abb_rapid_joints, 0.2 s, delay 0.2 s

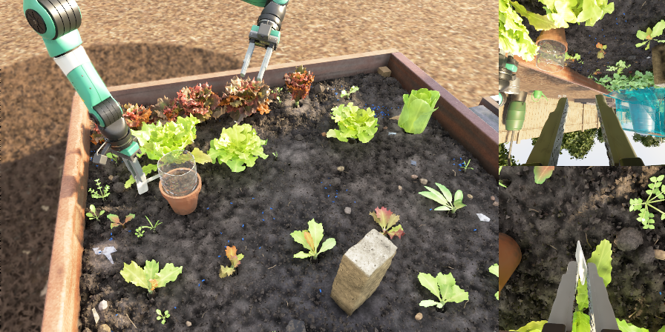R joints -2 -5 28 15 -18 -101, 86 -178 233, 9 8 -99, -100 4 -8, 13. L joints 22 11 61 -123 93 76, 313 106 495, 12 -86 -50, 97 21 -13, 36. Torso joints 13. Base. Camera 719 -665 1000, -34 63 -70, 88 47 0
T_ROB_R: MoveAbsJ [-1.7,-5.4,28.0,15.0,-18.0,-100.5], vmax, fine, tool0;
T_ROB_R: g_MoveTo 12.5;
T_ROB_L: MoveAbsJ [22.1,11.2,61.5,-122.7,93.0,76.5], vmax, fine, tool0;
T_ROB_L: g_MoveTo 36.0;
Set_torso [13.5];
Set_base [0.0,0.0,0.0];

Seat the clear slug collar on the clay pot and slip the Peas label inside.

T_ROB_R: MoveAbsJ [-1.8,-5.5,28.1,14.9,-18.1,-100.4], vmax, fine, tool0;
T_ROB_R: g_MoveTo 6.0;
T_ROB_L: MoveAbsJ [22.2,11.1,61.6,-122.7,93.0,76.5], vmax, fine, tool0;
Set_base [-0.1,0.1,0.0];
